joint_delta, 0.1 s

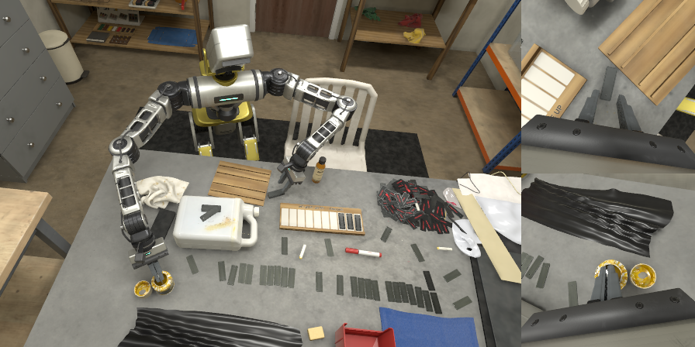R joints 84 42 -85 51 89 -51 -5, 692 -352 791, 58 13 -80, 23 -97 0, 1. L joints 79 56 -84 113 -87 72 -30, 412 161 760, 3 -34 -94, -100 -9 0, 33. Torso joints 241. Base. Camera 1090 -158 1848, -56 18 -81, 25 97 4

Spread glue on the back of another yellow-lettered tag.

R502500500500500498500499 B500500500
